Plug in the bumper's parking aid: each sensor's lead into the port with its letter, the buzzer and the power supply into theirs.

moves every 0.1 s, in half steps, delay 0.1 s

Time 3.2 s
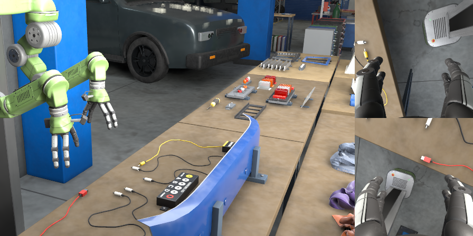C518 R411643579509599509501509400126t518426647i518574647m482574647r482426647e339609601 L423644662502600491415506553126t518574647i518426647m482426647r482574647e358610700

R498498500 L498500500
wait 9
B502498500
B508493498
B515486496
B523478494
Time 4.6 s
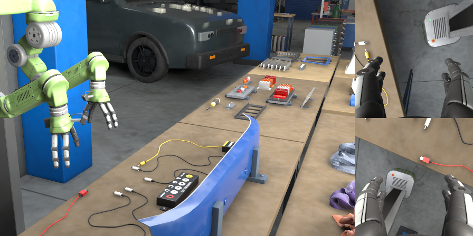C518 R411643578509599509501509400126t518426647i518574647m482574647r482426647e340609600 L424643661502600490416507553126t518574647i518426647m482426647r482574647e359610698

L504500491 B530471493
B537466492
B542461490
B546457489
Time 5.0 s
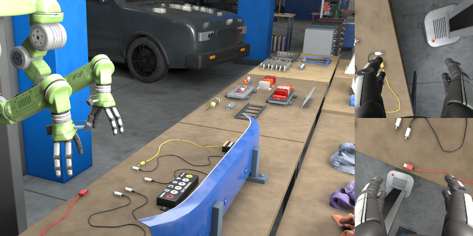C518 R419643559509599509499509400126t518426647i518574647m482574647r482426647e347609585 L433643642502600491417507555126t518574647i518426647m482426647r482574647e368610684

B548454488
B549454488
B550453488
B549453489
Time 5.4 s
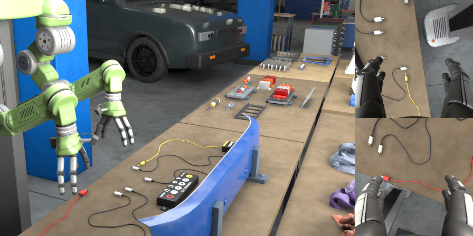C518 R430643531510599509495509401126t518426647i518574647m482574647r482426647e358609561 L447643613501600491419506558126t518574647i518426647m482426647r482574647e383610658

B548454489
B544458489
B540463490
B534468492
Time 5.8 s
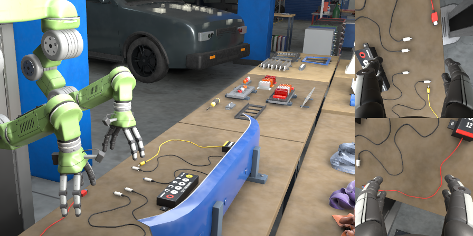C518 R439644503510599509492509401126t518426647i518574647m482574647r482426647e368609535 L459643585501600491421506561126t518574647i518426647m482426647r482574647e396610632

B528474493
B521480495
B514487497
hold
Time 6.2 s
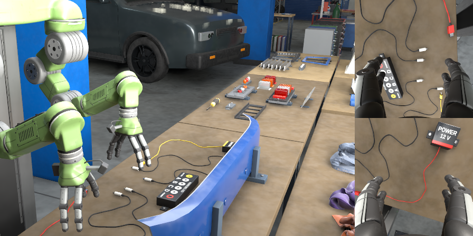C518 R444644488510599508490509401126t518426647i518574647m482574647r482426647e374609520 L465643569501600491422506562126t518574647i518426647m482426647r482574647e404610616

hold
hold
hold
hold
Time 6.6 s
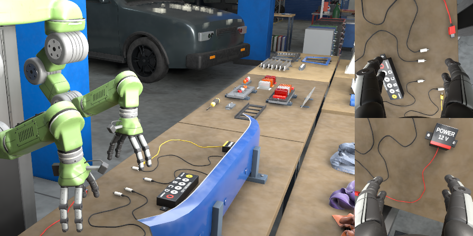C518 R443643488510599508490509401126t518426647i518574647m482574647r482426647e375609518 L465643569501600490422507562126t518574647i518426647m482426647r482574647e405610614

hold
hold
hold
hold
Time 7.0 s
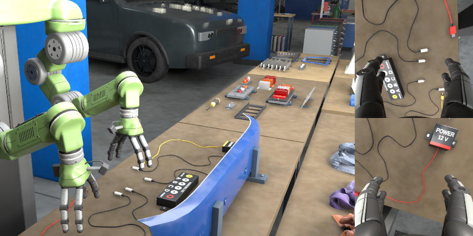C518 R444644487510599508490509401126t518426647i518574647m482574647r482426647e375609518 L466643568501600491422506562126t518574647i518426647m482426647r482574647e405610614

hold
R506500509498488499500t500505500i500495500m500495500r500505500 L515504494499506494500
R518504514497474497500t500510500i500490500m500490500r500510500 L537508484497512488500
R525506518495462497500t500511500i500489500m500489500r500511500 L558510475496516483500
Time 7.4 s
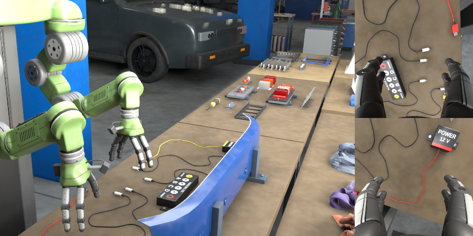C518 R445643489510599508496508400126t518429647i518571647m482571647r482429647e375609518 L468644568503599490424509564126t518574647i518426647m482426647r482574647e406611613

R529506524495454495500t500510500i500489500m500489500r500511500 L572510474497516478500
R529506532495446495500t500507500i500489500m500489500r500511500 L587506486496510476500
R524506539493440496500t500506500i500489500m500489500r500511500 L596500505496504476500
R520508547493432496500t500505500i500489500m500489500r500511500e503504505 L599494527496496476500
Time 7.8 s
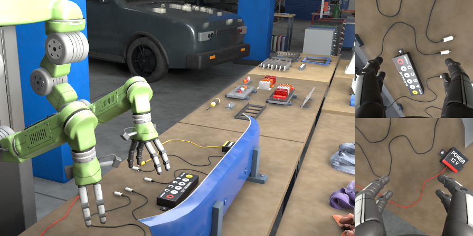C518 R451645494510599507532504405099t518442647i518556647m482556647r482444647e378612517 L485646564517598487432521570126t518574647i518426647m482426647r482574647e413617608

R515508552492428494500t500506500i500489500m500489500r500511500e500502508 L596492544497490478500e530506495
R507510554492424494500t500507499i500489495m500489495r500511495e496504509 L590490556497488480500e527502499
R502510557493424496500t500508500i500489491m500489491r500511491e495502505 L586488565498486482500e532504502
R496510559493424496500t500509499i500488485m500488485r500512485e488504509 L580486573500484484500e519504501
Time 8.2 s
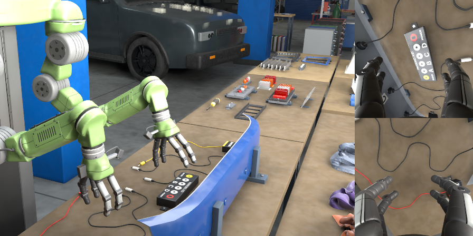C518 R454647505510599507576497435077t518450647i518542645m482542645r482458645e379613519 L506644573531594486432532566126t518574647i518426647m482426647r482574647e421619607

R490510560493426496500t500509496i500490488m500490488r500510488 L573484579502482485500
R484510560493426496500t500509491i500496493m500496493r500503493e478504510 L567484584502482485500
R478510561493424498500t500509488i500497497m500497497r500503497e477502508 L560484590501482487500e512500507
R474510562493424498500t500510490i500501500m500501500r500499500 L551484596501480487500
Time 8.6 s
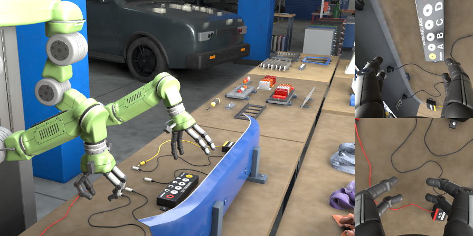C518 R452650518509599506599492485054t518461641i518531631m482531631r482468631e375614521 L522642590541591491428538557126t518574647i518426647m482426647r482574647e427618608

R470510563493424498500t500513497i500489496m500489496r500511496 L545484598503480489500
R468512562493424498500t500497503i500499500m500499500r500501500e474504502 L539486599503480489500
R466512560493424498500t500498499 L534486601504480491500
R461510559494426500500t500499495r500496501 L526484603504480491500
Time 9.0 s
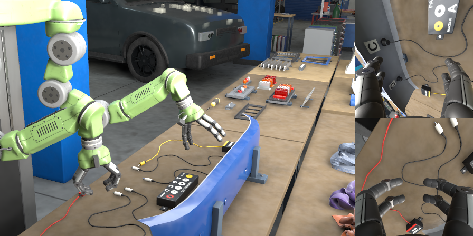C518 R446652531508600504591491541042t518469637i518526630m482526630r482473630e369616522 L532639611549587499423544547126t518574647i518426647m482426647r482574647e431618612

R459510560496426499500t500508496i500490496m500490496r500510496 L518486605504480491500
R459512558496426499500t500499499i500501500m500501500r500499500 L510486607504480493500
R458512556493424498500t500500499 L504486608505478495500
R460512553493424498500 L496488606505478495500
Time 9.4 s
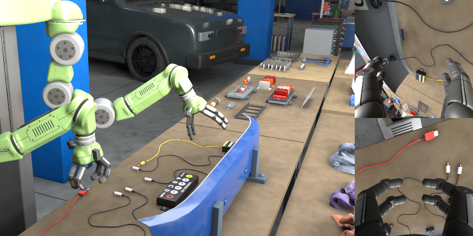C518 R438655544507600504555493583039t518470632i518525629m482525629r482475629e364618521 L536636634553585508420547537126t518574647i518426647m482426647r482574647e434618617

R459512550493424498500 L489488606503478495500
R460512547495426497500 L481490604503478495500
R462512545496424499500 L474492603503478497500
R463512542494424500500 L466492601503478497500
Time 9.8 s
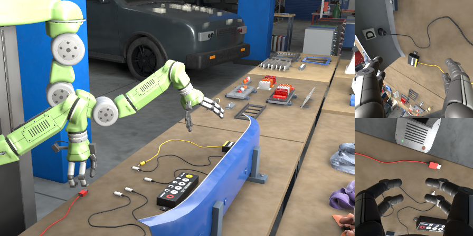C518 R430657554508600503502497600044t518470631i518530631m482530631r482470631e361621518 L534634657553583518416549524126t518574647i518426647m482426647r482574647e436617622

R464512538493426498500 L459494599502476500500
R467512533493426498500 L452498597502476500500
R471514526493426498500 L449498591502476500500
R476514520493430498500 L450498579502480500500
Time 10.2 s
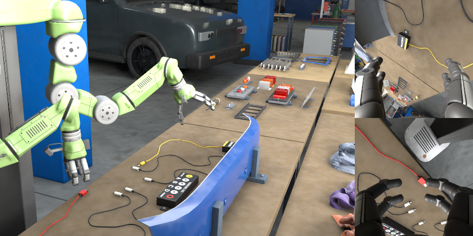C518 R423660562508600501449503586044t518470631i518530631m482530631r482470631e361624517 L525634678550582527414549511126t518574647i518426647m482426647r482574647e434618627

R482512517493434498500 L454496565500482500500
R486510510493442498500 L463498550500486500500
R491508506495450497500 L472498536500490502500
R495508503496460499500 L484498518502494501500
